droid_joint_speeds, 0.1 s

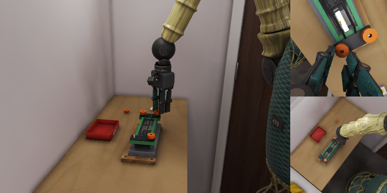R joints 161 2 -5 135 -1 -25 -37, 515 -265 987, 0 0 -100, 53 -85 0, 25. Torso joints 609. Camera 631 663 1364, -5 -94 -34, -100 5 1

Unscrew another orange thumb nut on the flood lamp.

[0.01, 0.39, 0.14, -0.07, -0.82, -0.09, -1.50, 0.81, -0.006]
